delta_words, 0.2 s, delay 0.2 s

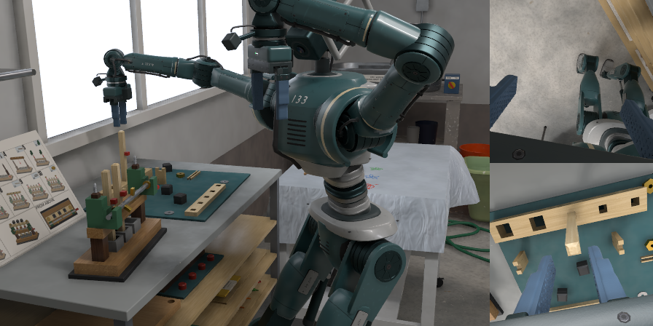R -424 364 1905, 1 100 0, 27 0 96, 36. L 43 193 1121, 0 100 0, -35 0 94, 110. Base. Camera 613, -1 26 97, 100 2 0

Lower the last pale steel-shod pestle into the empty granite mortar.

R down 10 away 1 tipaway 0 L near 1
